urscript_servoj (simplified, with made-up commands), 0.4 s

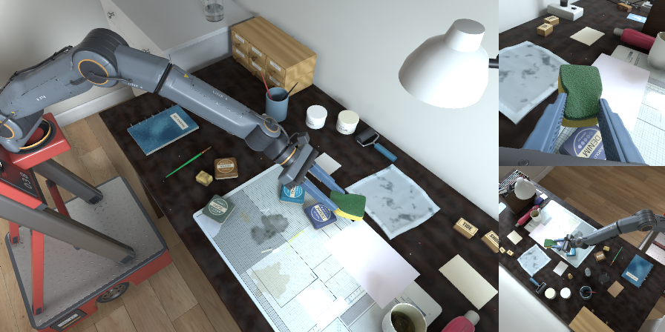R joints 45 53 70 -92 19 -76, 704 -736 85, 34 -79 -51, -92 -39 0, 43. Torso joints 460. Camera 225 -997 876, 36 50 -79, 81 -59 -1
servoj([0.7848, 0.9308, 1.2187, -1.6136, 0.3281, -1.3255])
rq_move(169)
set_torso([0.460])

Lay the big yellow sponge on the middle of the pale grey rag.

servoj([0.7535, 1.1136, 0.9009, -1.2723, 0.1784, -1.7756])
rq_move(172)
